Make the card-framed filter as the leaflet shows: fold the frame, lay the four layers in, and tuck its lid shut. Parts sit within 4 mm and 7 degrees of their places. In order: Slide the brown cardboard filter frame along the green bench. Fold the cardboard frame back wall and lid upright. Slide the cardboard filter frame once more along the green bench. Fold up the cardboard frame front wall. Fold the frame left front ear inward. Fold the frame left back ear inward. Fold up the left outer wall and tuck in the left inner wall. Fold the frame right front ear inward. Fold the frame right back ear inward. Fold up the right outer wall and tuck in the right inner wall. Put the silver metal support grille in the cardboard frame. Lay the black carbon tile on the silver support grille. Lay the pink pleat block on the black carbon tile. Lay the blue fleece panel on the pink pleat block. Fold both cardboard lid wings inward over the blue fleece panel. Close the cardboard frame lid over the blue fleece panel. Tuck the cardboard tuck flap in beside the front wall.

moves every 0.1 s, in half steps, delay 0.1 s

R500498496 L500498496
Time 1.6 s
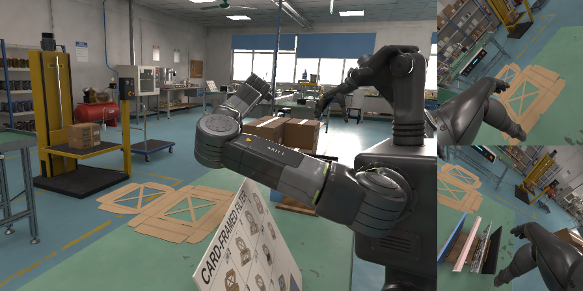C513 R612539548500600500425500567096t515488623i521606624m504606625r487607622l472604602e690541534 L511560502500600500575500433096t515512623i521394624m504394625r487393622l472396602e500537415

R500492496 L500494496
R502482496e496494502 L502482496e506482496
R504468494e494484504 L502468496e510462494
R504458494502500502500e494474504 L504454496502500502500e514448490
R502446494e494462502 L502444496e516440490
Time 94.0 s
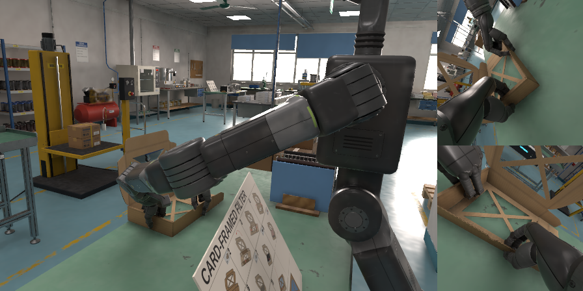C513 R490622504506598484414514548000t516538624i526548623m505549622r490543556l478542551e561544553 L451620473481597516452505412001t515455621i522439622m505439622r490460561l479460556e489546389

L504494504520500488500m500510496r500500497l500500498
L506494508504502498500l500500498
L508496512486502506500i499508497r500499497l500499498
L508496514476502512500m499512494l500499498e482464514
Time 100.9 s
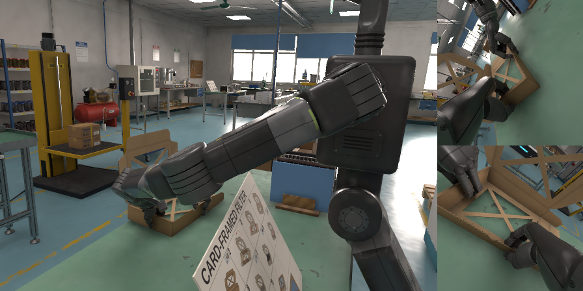C513 R490622504506598484414514548000t516538624i526548623m505549622r490543556l478542551e561544553 L451620473484596523452513413001t514455622i523439623m507439623r490457556l478458551e490547388

L510496512478500512500
L510498512474502514500
L510500514472502514500
L510500514474502514500
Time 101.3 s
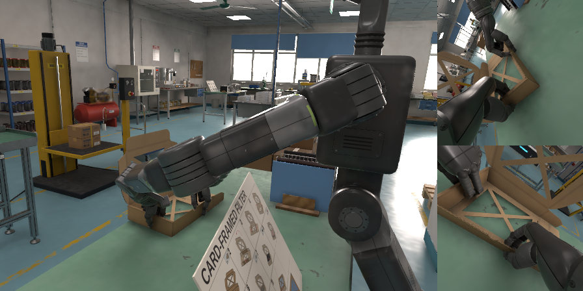C513 R490622504506598484414514548000t516538624i526548623m505549622r490543556l478542551e561544553 L451620474478597512452500412001t514455622i523439623m507439623r490457556l478458551e487543390

L510498510482500510500
hold
hold
hold
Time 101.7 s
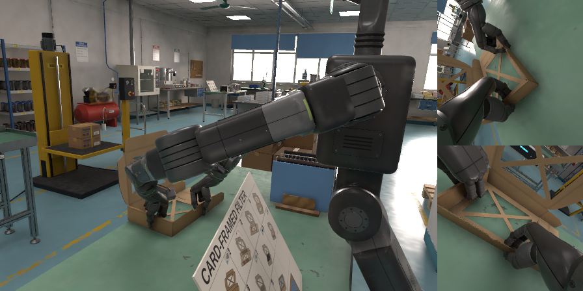C513 R490622504507598483414514548000t516538624i526548623m505549622r490544556l478542551e561544553 L451620474472596500453486413001t515455622i523439623m506440623r490457556l478458551e485539393

L506498506510502494500
L506496504520502488500
L506496502528500484500
L504494502528500484500
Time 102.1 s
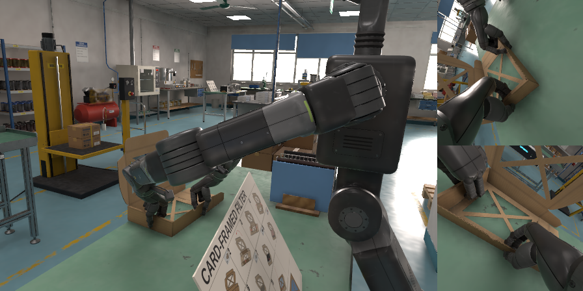C513 R490622504507598484414514548000t516538624i526548623m505549622r490544556l478542551e561544553 L451620474475597505452492413001t515455622i523439623m506440623r490457556l478458551e486541392

L504496502528500484500
L504494502526502486500
L506496506510502496500
L508496510490500506500e490480504
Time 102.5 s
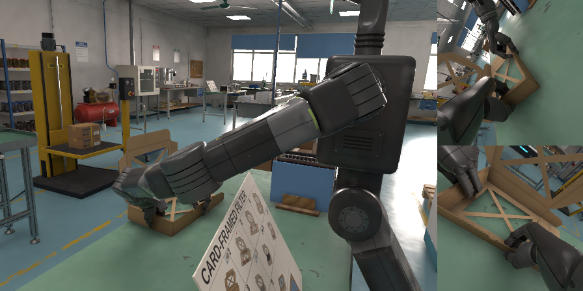C513 R490622504506598484414514548000t516538624i526548623m505549622r490543556l478542551e561544553 L451620473484596522452512413001t514455622i523439623m507439623r490457556l478458551e489547388

L510496512476500512500
L510498514474500514500
L510500514472502514500
L510500512474502514500
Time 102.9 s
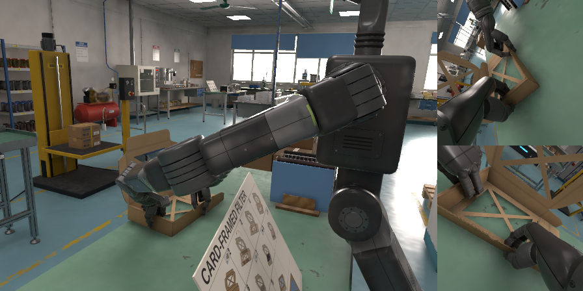C513 R490622504506598484414514548000t516538624i526548623m505549622r490543556l478542551e561544553 L451620474478597512452500412001t514455622i523439623m507439623r490457556l478458551e487543390

L510498510
L508498508494500504500
hold
hold
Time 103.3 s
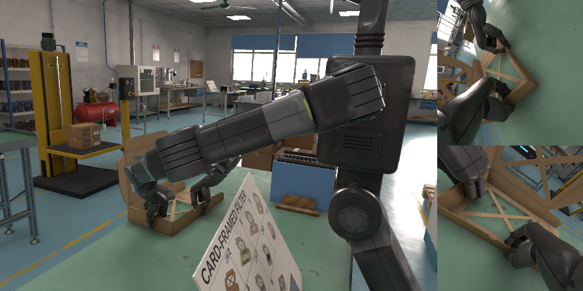C513 R490622504507598484414514548000t516538624i526548623m505549622r490544556l478542551e561544553 L451620474472596500453486413001t515455622i523439623m506440622r490457556l478458551e485539393

hold
L506500508500500490500
L504502508500500478500
L502504508500500472500
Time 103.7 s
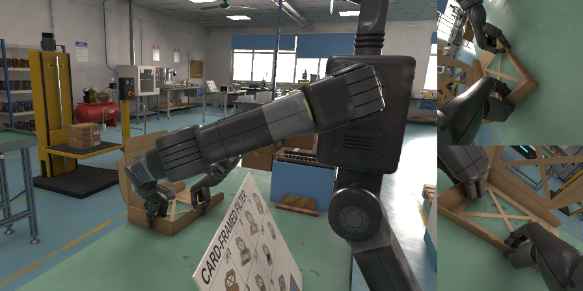C513 R490622504507598484414514548000t516538624i526548623m505549622r490544556l478542551e561544553 L451620474475597500452488413001t515455622i523439623m506440622r490457556l478458551e486540395

L502504506500500472500
L502504506500498472500
L502504506500498472500t504478489i499506498m499508497
L504504506500500480500t501492497i500502499m500503499
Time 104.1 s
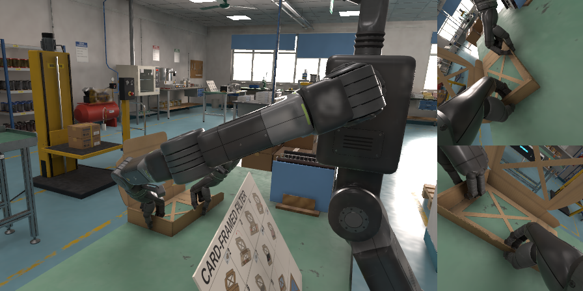C513 R490622504507598484414514548000t516538624i526549623m505549622r490544556l478542551e561544553 L451621474493600500452497412001t515456622i523440623m506440622r490457555l478458551e488543404

L506506506t500500499i500499500m500499500
Lt500500499i500498500m500498500
Lt501500499i500497500m500497500
Lt501499499i500496500m500497500
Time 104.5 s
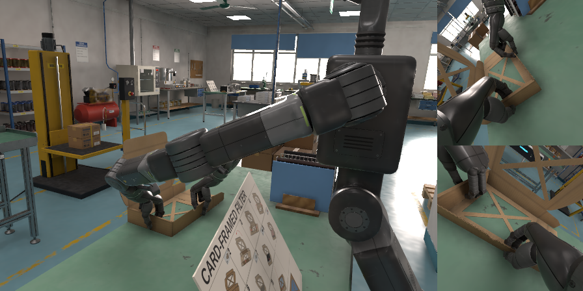C513 R490622504506598484414514548000t516538624i526549623m505549622r490544556l478542551e561544553 L451621475499600501451500413006t514460623i523439622m506439622r490457555l478458551e488543407

Lt501500499m500497500
Li500499500m500499500
Li500502500m500502500r500500501
Lt501498499i500503500m500503500
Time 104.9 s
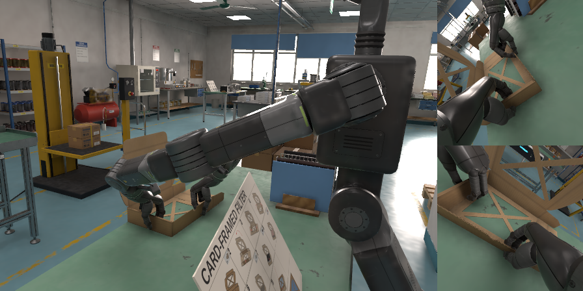C513 R490622504506598484414514548000t516538624i526549623m505549622r490544556l478542551e561544553 L452621475499600501452500413011t514462622i523435622m506436622r490457555l478458551e488543407

Lt501497499i500504500
Li500504500
hold
Lt501496499
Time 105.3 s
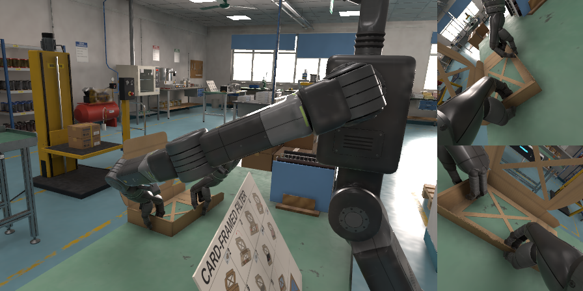C513 R490622504506598484414514548000t516538624i526549623m505549622r490544556l478542551e561544553 L452621475499600501452500413008t514462622i523440623m506439622r490457556l478458551e488543407

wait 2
R508512498t502520492i496494497m500494497 L502498500t502504500i500495501m500496501r500502503l500501502
R512510498498500496500t501500500i500499500m500499500 L502492500t502511501i501492502m500494502r500502506l500501503
R516506498t500499500i500501500m500501500 L502486500t502514502i501492502m500494502r500504508l501502506
R520504498498502494500t500498500i501501500m500501500 L502476498t500510502i501495502m500496502r500501509l500501504
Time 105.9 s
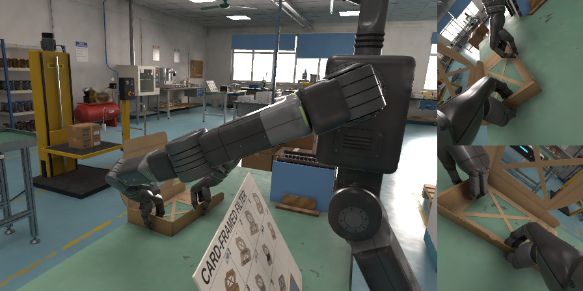C513 R490622504507598483414515548000t516537624i526549623m505550622r490543556l478542551e561544553 L452620475500600500452500413019t516469623i523435624m506434624r490459560l478459553e488543406

R522500496t500499499i501503500m500503500 L504456498i500497501r500500507l500500503e486474478
R518492496t500501499i501501500m500501500 L502440498t499501500r500499502l500500502e482464472
R512464498500500498500t499495500i503509501m500508502r500499502l500499501 L504436500500496502500t499500500m500499500
R504436502t499489500i501516501m500515502r500498503l501498503e496466516 L508444500498492506500
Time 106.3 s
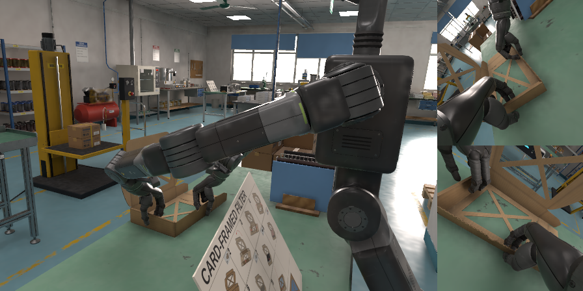C513 R493622504509598482414517549001t516535624i527551623m505552622r490543556l478542551e562544554 L452613475500600500452500413029t516476624i524431625m506432625r490460567l478460557e486539402

R502424504t499484500i498522501m501520502r501497504l501498506e496458518 L514460500496484508500l501500501
R502434506t500483500i498520501m501520501r500497504 L516476500494478508500
R504454512502500498500t500483501i498518501m501519501r500498504l500500503 L518486500492472506500
R504470518504500498500t500483501i498518501m501518501r500500502l500500502 L518488500492470506500l500501501
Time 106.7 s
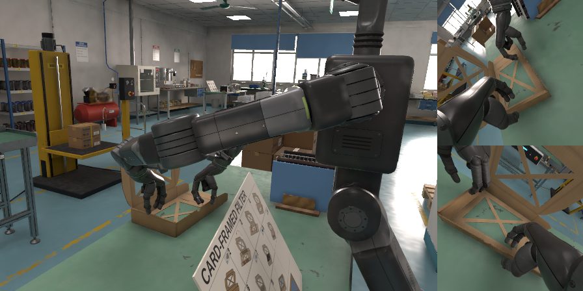C513 R493610504509598482415517549038t515520624i527573624m506572625r490540561l479540556e562537557 L453606475495600497460496408030t515476624i523431625m506431625r490460566l479460559e483532394

R506486526506502496500t500482500i498518500m500518500r500500502l500500502 L520488500492468506500
R506494526t500482499i498518500m500518500r500500502 L520490500494468506500
R506498528504502498500t500484499i499513500m500516500r500500502 L520490502496466504500
R506500530506500498500 L520492502496466504500
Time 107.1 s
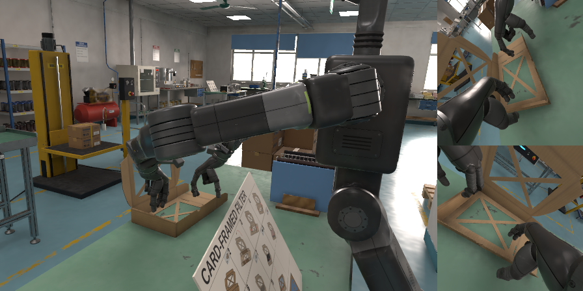C513 R494606509511598485415517550090t515494624i524600626m506599626r490539564l478540559e564534560 L457604475492599490483489402030t515476624i523431625m506431625r490460566l479461560e482526389

R508500530508500498500i500504499m500505500r500501501 L520492502496464502500e494470500
R508500528506502498500r500501501 L520494504498464500500e494472504
R506498528506502498500i500503499 L522496504498462498500
R506500530506502498500 L524500504500460496500
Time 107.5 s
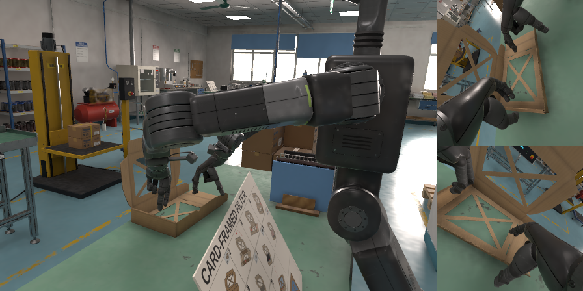C513 R495607515512599489416516552096t515488623i524605624m506606626r490540566l478540559e566533561 L460603475494599487506487401030t515476624i523431625m506431625r490460566l479461560e481521388

R506500530506502498500 L524498506502460496500
R506500528506502498500e504488506 L524502504502458494500
R506500528506502496500 L526504506504458492500
R506498528 L526504506504458492500
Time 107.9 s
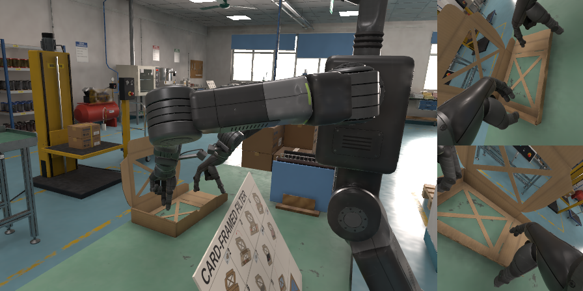C513 R496607520514599492417516553096t515488623i524606624m506606626r490540566l478540559e567532562 L464603476500599486529487405030t515476624i523431625m506431625r490460566l479461560e481521388

R506500530506502498500 L528506506506456492500
R506498528506500498500 L528504506504454492500
R506498528506500498500 L528506506504454492500
R506498528506502498500 L528506506504454492500
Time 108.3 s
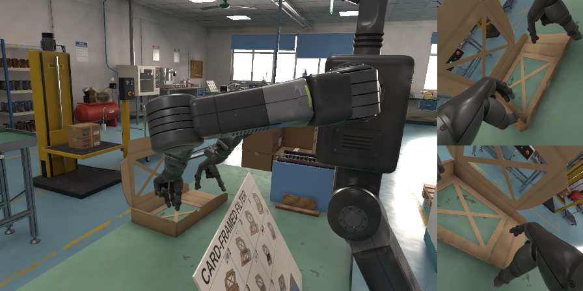C513 R497607527516599496417515554096t515488623i524606624m506606626r490540566l478540559e569531564 L470604478510599491558487419030t515476624i523431625m506431625r490460566l479461560e482526388

R506500530506502498500 L528508506504452492500e504522512
R506500528506502498500 L528508506504452492500
R506500528506502498500 L526506506502452492500
R506498526506502498500 L528506504500454492500
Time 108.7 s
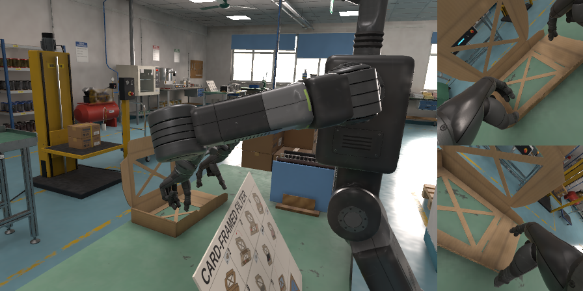C513 R498607533517599500418514556096t515488623i524606624m506606626r490540566l478540559e570530565 L475606479517599498579486441030t515476624i523431625m506431625r490460566l479461560e483530390

R504498518 L518502502500470494500
hold
L502498500
hold
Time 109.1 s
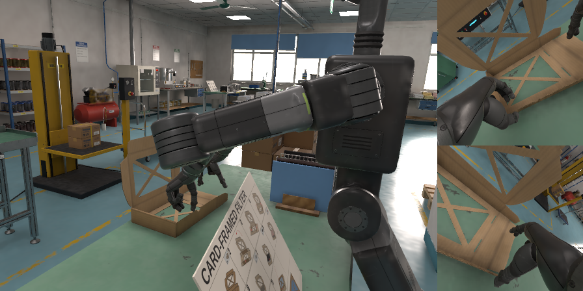C513 R498607536518598502419514557096t515488623i524606624m506606626r490540566l478540559e571530566 L478607480520598502588483456030t515476624i523431625m506431625r490460566l479461560e483533392

hold
hold
L504516498t500499500
L506534498t501491498i500504499m500504499r500500499l500500499
L508546496500502500500t500498500i500502500m500502500l501500500
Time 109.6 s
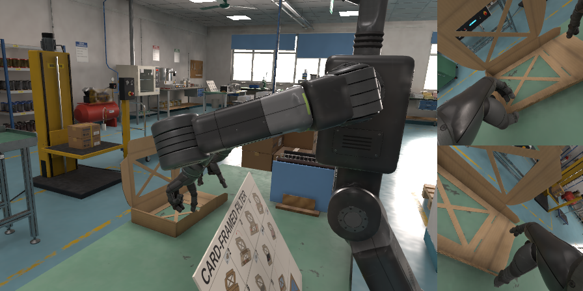C513 R498607536518598502419514557096t515488623i524606624m506606626r490540566l478540559e571530566 L479610480520598501588482455027t515474624i523432625m506432625r490460566l479461559e484534393

L508544496t500494499i500503500m500503500e508522506
L508544496500502502500t501485496i499507499m500507498r500499498l500499498e508520506
L508542496t500499500i500501500m500501500r500500501l500499500e508520508
L506528498t500493498i500504499m500504499r500500499l500500499
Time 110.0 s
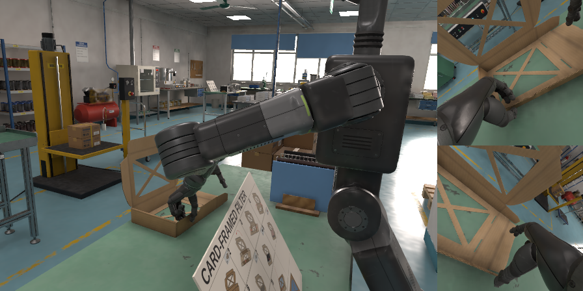C513 R498607536518598502419514557096t515488623i524606624m506606626r490540566l478540559e571530566 L480618480520598501587483454011t516463622i523437625m506437624r490460565l479461558e485538393

Lt499509503i501497501m500497502r500500501l500500501
Lm500498501r500500502
Lt500504502i500500501m500501501l500500501
Lt500496500i500505500m500505500
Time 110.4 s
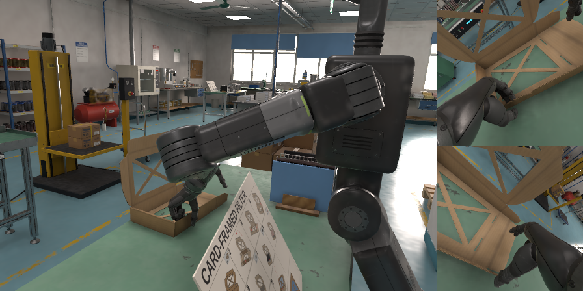C513 R498607536518598502419514557096t515488623i524606624m506606626r490540566l478540559e571530565 L480620480519598501587483454019t515470624i524435625m506435625r490460564l478460559e486539394

Lt500494500
Lt500495500i500506500m500505500
Lt500496500i500505500m500505500
Lt500496500i500505500m500505500
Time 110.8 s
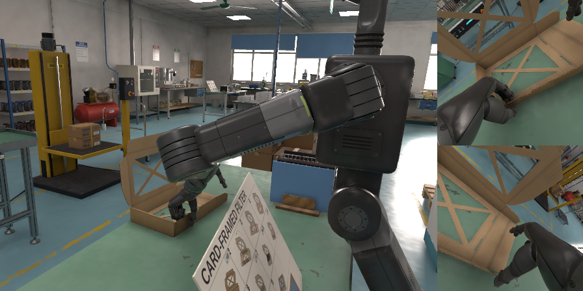C513 R498607536518598502419514557096t515488623i524606624m506606626r490540566l478540559e571530565 L480620480519598501587483454006t515464624i524443626m506442625r490460564l478461559e486539394

Lt500496500i500506500m500505500
Lt500495500i500506500m500500499
L504504498t500499499i500502499m500502499
R502498498 L504512496t501485494i498507496m499508496r500499500l501500499
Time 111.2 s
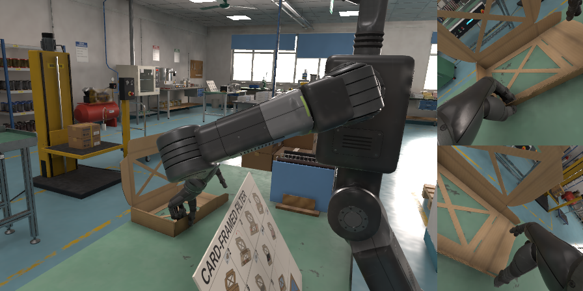C513 R498607536518598502419514557096t515488623i524606624m506606626r490540566l478540559e571530565 L480620480519598501587483454000t515461625i524447626m506444625r490460564l478461559e486539394

L504520496t503472486i496513493m499515493r500499498l501500497
L504526496t505464479i495517491m498517490r500500497
L504530496i496516492r500499498l500500498
L506530496500500498500r500499498l500500498
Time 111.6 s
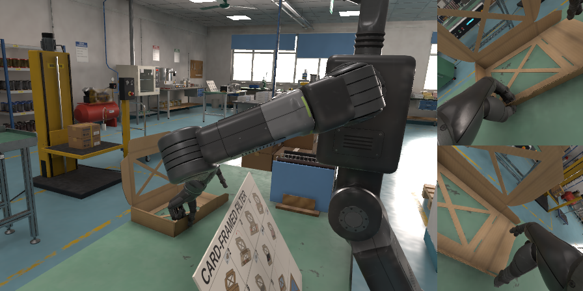C513 R499607536518598502419514557096t515488623i524606624m506606626r490540566l478540559e571530565 L480621480519598502587484454000t515460624i524450624m508448623r490459560l479461556e486540394

Lr500499498l501499498
Li498515493r500499498l501499498
hold
Lr499499498l500500498
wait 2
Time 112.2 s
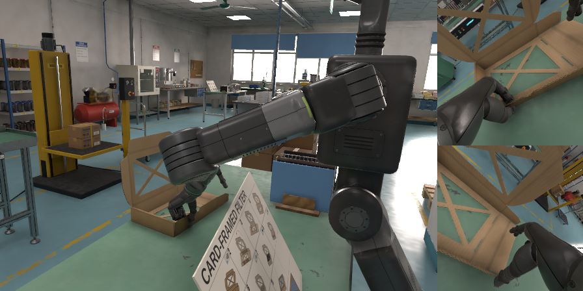C513 R499607536518598502419514557096t515488623i524606624m506606626r490540566l478540559e571530565 L480621481519598503587485454000t514461624i520450624m508449623r490457557l479460553e486541394

R510536496500504500500 Lm497514493l500499498
R516568496502508500500e498532488
R500566504502508504500e494530486
R466530516502504512500e490516488
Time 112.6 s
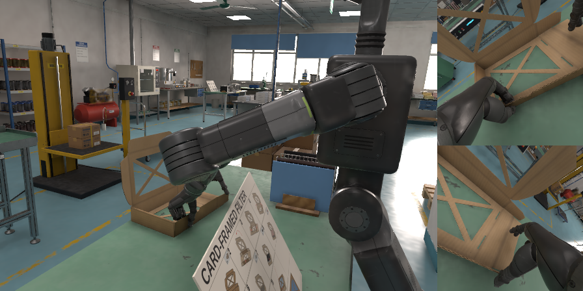C513 R501617536517598502421513560096t515488623i524606624m506606626r490540566l478540559e570534564 L480621481519598503587485454000t513460623i520450624m506449623r490457556l478459551e486541394

R444506514498502512500e484508488
R436500506492502510500e478506484
R436500490488502510500e472508480
R440500476488502512500
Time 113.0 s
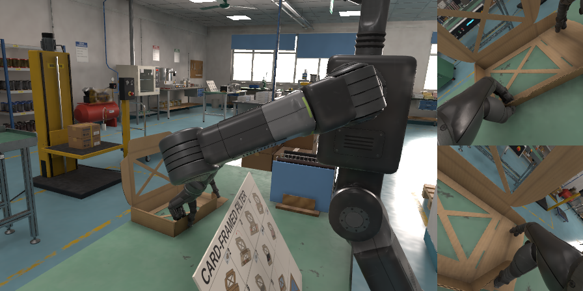C513 R491617537511599499421509561096t515487623i524606624m506606626r490540566l478540559e568536562 L480621481519598503587485454000t513460623i520450624m506449623r490457556l478459551e486541394

R452500460486502512500
R462498450484502514500t501501501
R472500446482502514500
R482500444484502514500
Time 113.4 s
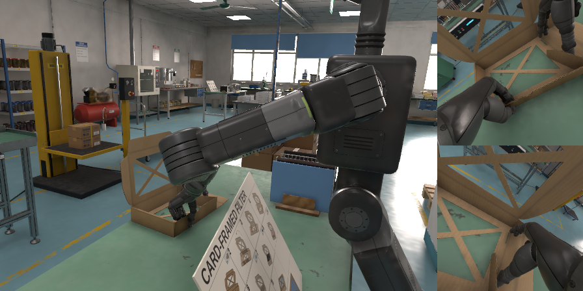C513 R481618527501599487421509561096t515488623i524606624m506606626r490540566l478540559e563539557 L480621481519598503587485454000t513460623i520450624m506449623r490457556l478459551e486541394

R490500450486502512500
R496500456488502510500t501500500e502510496
R498500474492500506500
R500500488496500502500t500499500
